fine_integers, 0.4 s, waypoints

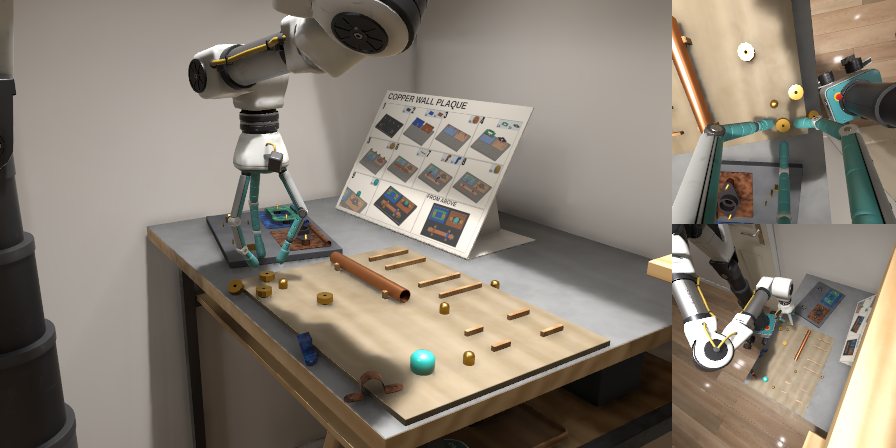R 357 -174 53, 0 0 -100, -57 82 0, 35, tips 0 -24 200, 21 12 200, -21 12 199. Base. Camera -274 -927 406, 69 66 -29, 69 -73 -1
35679,-17431,5290,-9408,29957,-64,3535,0,-2433,19985,2116,1170,19955,-2055,1184,19949,0,0,0

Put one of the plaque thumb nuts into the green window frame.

35857,-17422,2755,-9414,30003,78,3553,0,-2389,19946,2072,1175,19921,-2055,1199,19915,-7,3,0
